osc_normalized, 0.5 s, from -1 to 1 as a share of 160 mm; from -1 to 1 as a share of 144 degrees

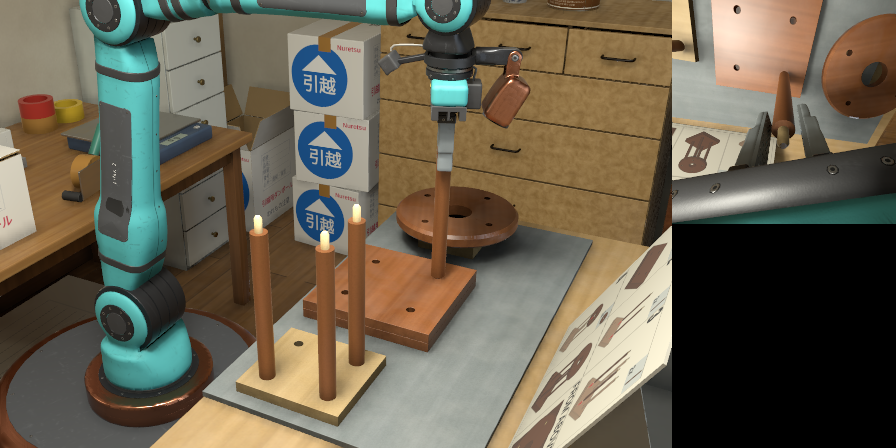R 658 129 239, 0 0 -100, -54 84 0, 30. Camera 1195 -793 659, -56 70 -45, 78 62 -1

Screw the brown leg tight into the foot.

[-0.005, -0.005, -0.005, 0.000, 0.002, 0.415, 0.45]
